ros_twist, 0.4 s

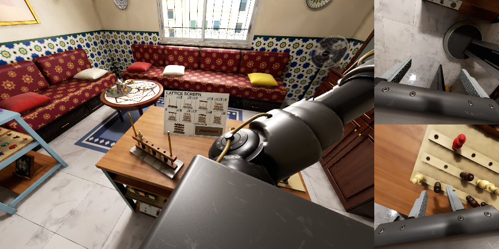R -4 -559 883, 11 -9 -99, -64 -77 0, 42. L 376 87 1078, 0 0 -100, -97 -22 0, 110. Base. Head -62 40. Camera 91 -75 1442, 36 -68 -64, -88 -47 0

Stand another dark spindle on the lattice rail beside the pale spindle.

right_twist: {linear: {x: -0.001, y: 0.000, z: -0.057}, angular: {x: 0.00, y: 0.00, z: 0.00}}
right_gripper: {position: 0.042}
left_twist: {linear: {x: 0.000, y: 0.000, z: 0.000}, angular: {x: 0.00, y: 0.00, z: 0.00}}
left_gripper: {position: 0.110}
cmd_vel: {linear: {x: 0.000, y: 0.000}, angular: {z: 0.000}}
head: {pan: 0.00, tilt: 0.00}
